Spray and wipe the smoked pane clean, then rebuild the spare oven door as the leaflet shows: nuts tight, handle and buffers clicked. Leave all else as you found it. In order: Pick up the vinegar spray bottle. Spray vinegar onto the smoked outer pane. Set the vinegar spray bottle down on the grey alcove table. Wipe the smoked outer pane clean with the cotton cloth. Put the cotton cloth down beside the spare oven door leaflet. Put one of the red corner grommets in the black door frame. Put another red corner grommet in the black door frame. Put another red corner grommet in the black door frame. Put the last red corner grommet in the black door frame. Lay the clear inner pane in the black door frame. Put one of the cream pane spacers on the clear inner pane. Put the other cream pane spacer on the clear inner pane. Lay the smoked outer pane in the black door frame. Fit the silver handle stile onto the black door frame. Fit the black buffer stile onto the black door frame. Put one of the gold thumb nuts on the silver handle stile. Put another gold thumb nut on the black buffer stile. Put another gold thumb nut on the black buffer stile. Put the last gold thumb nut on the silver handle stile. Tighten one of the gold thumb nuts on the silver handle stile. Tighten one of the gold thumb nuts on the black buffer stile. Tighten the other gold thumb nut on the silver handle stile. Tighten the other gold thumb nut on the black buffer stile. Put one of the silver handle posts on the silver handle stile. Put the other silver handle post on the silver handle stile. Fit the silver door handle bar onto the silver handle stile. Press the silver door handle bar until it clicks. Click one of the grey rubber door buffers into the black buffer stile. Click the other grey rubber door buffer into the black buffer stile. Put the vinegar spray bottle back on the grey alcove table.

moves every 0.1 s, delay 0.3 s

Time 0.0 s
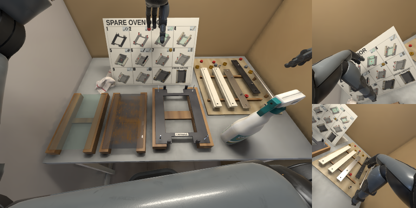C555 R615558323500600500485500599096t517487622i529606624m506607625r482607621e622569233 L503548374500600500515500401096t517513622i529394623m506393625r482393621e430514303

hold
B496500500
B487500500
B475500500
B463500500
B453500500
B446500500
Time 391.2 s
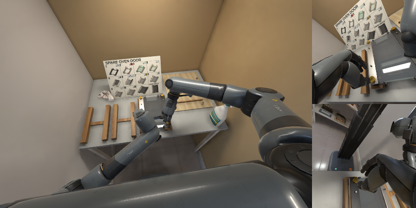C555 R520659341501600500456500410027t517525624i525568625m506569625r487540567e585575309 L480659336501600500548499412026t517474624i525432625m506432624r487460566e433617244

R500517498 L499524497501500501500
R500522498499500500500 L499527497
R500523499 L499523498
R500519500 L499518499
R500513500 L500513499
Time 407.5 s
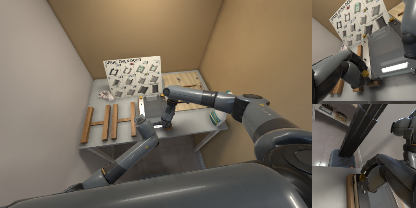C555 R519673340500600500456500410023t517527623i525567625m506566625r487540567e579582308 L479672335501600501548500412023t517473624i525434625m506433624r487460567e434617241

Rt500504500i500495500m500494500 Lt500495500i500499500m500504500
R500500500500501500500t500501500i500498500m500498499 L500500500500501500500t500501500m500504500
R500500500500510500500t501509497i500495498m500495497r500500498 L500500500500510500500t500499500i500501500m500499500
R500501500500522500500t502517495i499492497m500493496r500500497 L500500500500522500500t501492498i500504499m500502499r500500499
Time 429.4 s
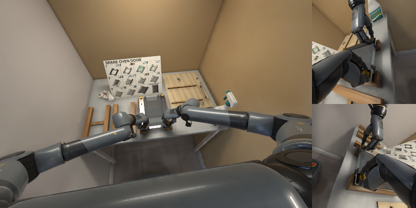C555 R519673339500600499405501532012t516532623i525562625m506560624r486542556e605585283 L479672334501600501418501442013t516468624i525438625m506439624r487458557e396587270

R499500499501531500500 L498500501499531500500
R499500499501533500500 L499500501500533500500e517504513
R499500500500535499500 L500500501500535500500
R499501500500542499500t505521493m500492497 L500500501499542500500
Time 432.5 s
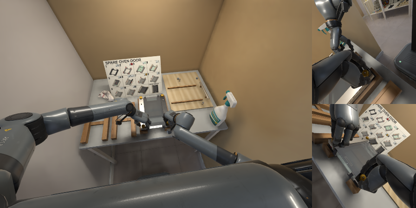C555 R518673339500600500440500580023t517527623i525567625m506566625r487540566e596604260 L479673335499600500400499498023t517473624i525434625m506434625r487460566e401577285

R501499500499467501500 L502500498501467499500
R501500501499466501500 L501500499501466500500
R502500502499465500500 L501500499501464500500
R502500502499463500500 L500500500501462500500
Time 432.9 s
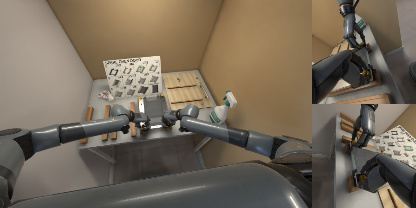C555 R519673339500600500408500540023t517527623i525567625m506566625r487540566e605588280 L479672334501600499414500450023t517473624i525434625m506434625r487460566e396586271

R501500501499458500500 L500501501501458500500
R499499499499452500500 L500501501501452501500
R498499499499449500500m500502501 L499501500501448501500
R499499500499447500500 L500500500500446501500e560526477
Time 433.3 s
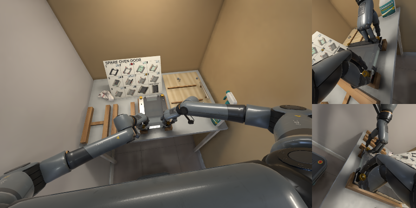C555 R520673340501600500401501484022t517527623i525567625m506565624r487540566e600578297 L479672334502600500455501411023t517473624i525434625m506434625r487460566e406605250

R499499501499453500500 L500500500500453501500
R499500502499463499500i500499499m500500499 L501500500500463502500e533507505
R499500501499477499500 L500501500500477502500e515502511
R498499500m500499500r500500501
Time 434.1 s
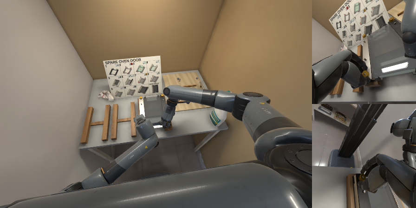C555 R519673340500600500456500410023t517527623i525566624m506566625r487540567e580580309 L479673335501600501548500412023t517473624i525434625m506434625r487460566e433617242

L500500500t500494500
Rt500504500m500494499 Lt500494500i499506500m500506500
Rt500504500i500496500m500494499 Lt501495499i500503499m500502499
Rt500503499i500499500m500498499 Lt501487496i500506498m500505497r500500498
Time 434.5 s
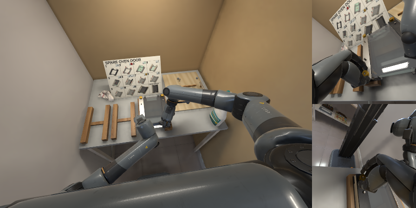C555 R519673340500600500456500410017t517530623i525565624m506563625r487540567e579580309 L479673334500600501548500412016t517470624i525437625m506438625r487460566e433617242

Rt501511497i500496499m500496498r500500497 Lt502480493i499509496m500509495r500500497
Rt502518494i499493497m500493496 Lt502479492i499511496m500510495
Rt502519494i499492497m500491496r500500497 Lm500511496r500500497
R500500499500507500500i499491497m500490496r500500497 L500499500500507500500i499511497r500500497
R500500499500518500500r500500497 L499499500500518500500m500510496
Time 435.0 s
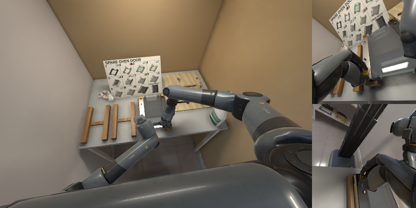C555 R519673340500600500456500410014t517532623i525563624m506561624r487540565e579580309 L479673334500600501548500412013t516468624i525438625m506439624r487460564e433617242

R500500499500532500500r500500497 L499500500500532499500r500500497e463491502
R500500499500545500500r500500497e535496480 L499500500500545499500
R500500499500551500500 L499499500500552500500
R501500499501552500500m500491497r500501497 L499500500500553500500r500499498e447467530
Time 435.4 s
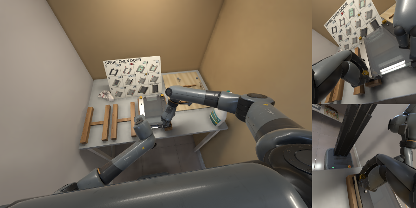C555 R519673340501600500433500425013t516532623i525562624m506560624r487541561e585580306 L479673334500600500522500403013t517468623i525439625m506439625r487460561e425615242

R501500499501549501500 L500500500500549499500
R501501499500543501500e523505471 L500500500499543499500
R500501499500538501500m500491496r500501499 L500500500499539499500i499511496r500499499
R499500499501534501500 L500500500499535499500
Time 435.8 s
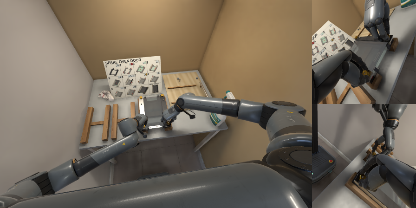C555 R519673339501600499400501492013t516532623i525562624m506560625r487541558e601578296 L479673335500600501448501414013t517468623i525439625m506439625r487459558e403602254

R499500499501530501500 L500500500499530500500
R499500499501528500500 L500500500499527500500
R499500499501528500500 L498500501499527500500
R499500499501528500500 L498500501500527500500e513472532
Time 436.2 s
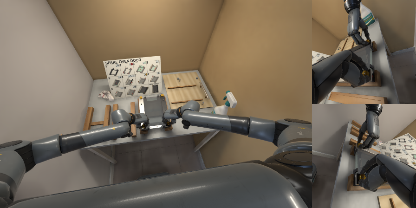C555 R519673339500600499410500543013t516532623i525562624m506560625r487542557e605586281 L479673334500600501412501453013t516468623i525439625m506440624r487458557e396584273

R499500500501529500500 L498500501500528501500
R499500500501529499500 L499499500499530501500e515511506
R499500500500530499500 L499500501499531500500
R499500500500539499500 L499500501499539500500
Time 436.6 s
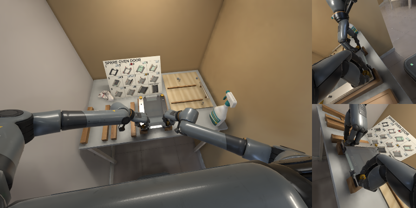C555 R518673339499600499436500577013t516532623i525562624m506560625r487542557e599600264 L479673335500600501400500492013t517468623i525438625m506440624r487458557e400572287

R499500500501548499500 L500500501499548500500
R500500500501544499500 L500500501499543500500
R500500500500532499500 L500499501500532500500
R499500500500518499500 L500499500500518501500
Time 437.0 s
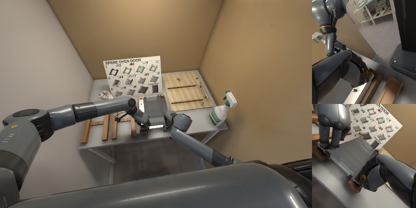C555 R519673340498600499489500599013t516532623i525562624m506560625r487542557e581613248 L479673335500600501413500548013t517468623i525438625m506439624r487458557e412578291

Rt504519494i499493498r500501499 L500499500500507501500
hold
hold
hold
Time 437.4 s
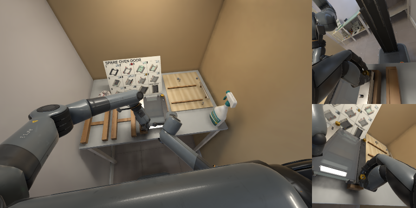C555 R519673340499600500519500598013t516532623i525562624m506560625r486543557e570617244 L479673335501600500432500573013t517468623i525438625m506439624r487458557e420579295

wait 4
Rt501510497i500496499m500495498 Lt501489497i500506498m500505498
Rt500501500i500499500m500499500 Lt500499500i500501500m500501500
Rt500499500i500501500m500501500 Lt500501500i500499500m500499500
R500500500t500499500i500502500m500502500 Lt500501500i500498500m500498500
Rt500499500i500503500m500502500 Lt500501500i500498500m500498500
Rt500498500i500503500m500503500 Lt500502500i500498500m500498500
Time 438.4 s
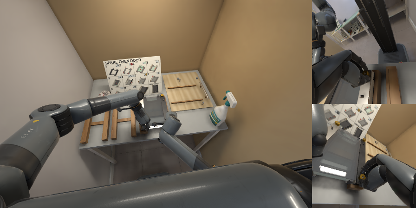C555 R519673340499600500519500598016t516530624i525564624m506561625r486543556e570617245 L479673335500600500432500573016t517470624i525437625m506438625r487458557e420579295

Rt501498500i500501500 Lt500503500i500497500m500497500
Ri500499500
Ri500499500m500502500r500498504 Lr500501503
Rr500497506 Lr500501505
R500500500500495500500i500501501m500502500r500498507 L500500500500495500500r500501505
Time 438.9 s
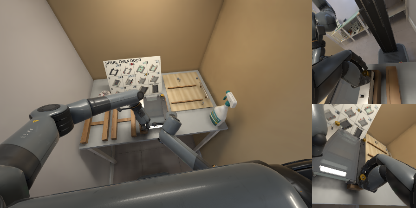C555 R519673340499600500519500598021t517528624i525566624m506564625r486543556e570617245 L479673335500600500432500573021t517472624i525434625m506435625r487458557e420579295

R500500500500484500500r500499506e521496506 L500500500500484500500r500501506
R500500500500470500500i500501500r500500505 L499500500500471500500i500501500r500501505e473497489
R500500500500457500500r500500503 L499500499500457500500
R500500499500453500500 L500500499500452500500e462492480
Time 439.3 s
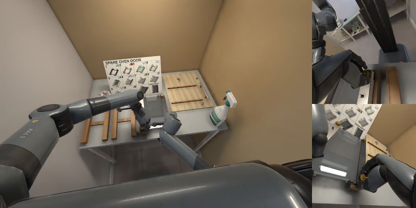C555 R519673340499600500513500599022t517528624i525566625m506566625r487540562e574616246 L479673335500600500427500568023t517473624i525433625m506434625r487459562e417579293

R501500499500458501500 L500500499500458499500
R501499500499463501500 L500500499501464499500
R500499501499466501500 L501500499501466499500e481501482
R500500501499468500500 L501500499500468499500e484517472
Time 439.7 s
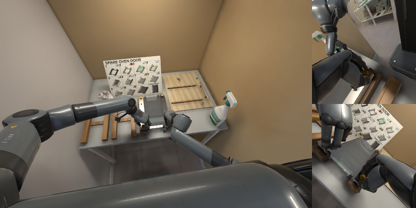C555 R519673340500600500453500588022t517528624i525566624m506567625r487540566e595606258 L479672335499600500401499514023t517473624i525434625m506434625r487460566e403576287

R501500500499469500500 L502500498500469499500
R501499500499469501500 L502500498501469499500
R501500501499467501500 L501500499501467499500
R502500501499465500500 L500500500501464500500
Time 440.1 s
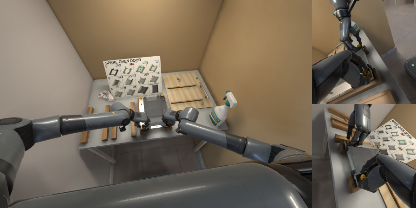C555 R518673339500600500416500554022t517528624i525566624m506566625r487540566e604591277 L479672335500600499407500464023t517473624i525434625m506434625r487460566e396582275

R502500501499463499500 L500501501501462501500
R500500501499458500500 L500501501501457501500
R499499500499452500500 L500501500501452501500
R498499499499448500500 L500500500501448501500e554534466
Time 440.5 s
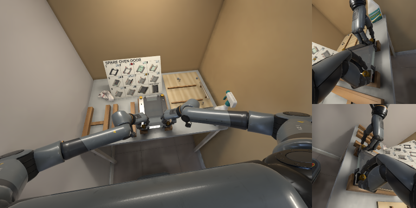C555 R520673339501600500400501506022t517528624i525567624m506566624r487540566e602577295 L479672334501600499436500423023t517473624i525434625m506434625r487460566e401600255

R499500500499447500500 L501500500501446501500
R499499501498454500500 L501500500500453501500
R499499501499464499500 L500501499500465501500e536508501
R499500500499478499500 L500501499500479501500
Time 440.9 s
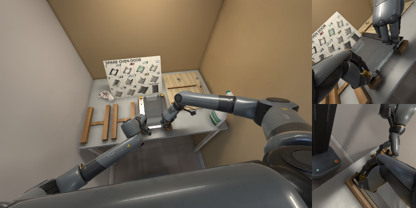C555 R519673340500600501421501438022t517528624i525567624m506567625r487540566e588579306 L479672335502600500504500400023t517473624i525434625m506434625r487460566e424615241

hold
R499499499 L500499499500498501500
hold
Rt500501500m500498500 L501500500t500498500i500503500m500502500
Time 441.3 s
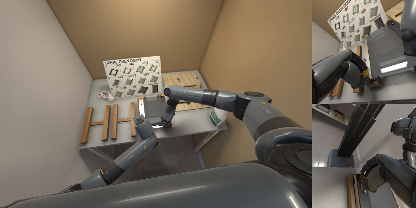C555 R519673340500600499456499410022t517528624i525567624m506567625r487540566e579580309 L479673334502600500547500412023t517473624i525434625m506434625r487460566e434617241

Rt500505500i500496500m500495500 Lt500495500i499507500m500506500e497500503
Rm500494500 Lt500495500
Rt500505500i500496500m500494500 Lt500495500m500506500
Rt500501500i500499500m500499500 Lt500497499i500504499m500502499
